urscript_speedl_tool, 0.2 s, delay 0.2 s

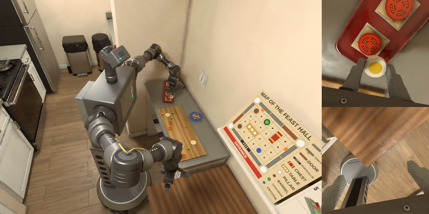R 84 956 448, 0 100 0, -19 0 -98, 110. L 153 1157 1371, 0 100 0, 93 0 36, 38. Base. Camera 1217, 3 69 72, 100 -4 0

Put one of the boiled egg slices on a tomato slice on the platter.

speedl(in_tool([0.000, 0.000, 0.000, 0.00, 0.00, 0.00]), a=5) # right
rq_move(0) # right
speedl(in_tool([0.216, 0.065, 0.003, -0.02, 0.02, -0.06]), a=5) # left
rq_move(168) # left
set_base([0.000, 0.000, 0.00])
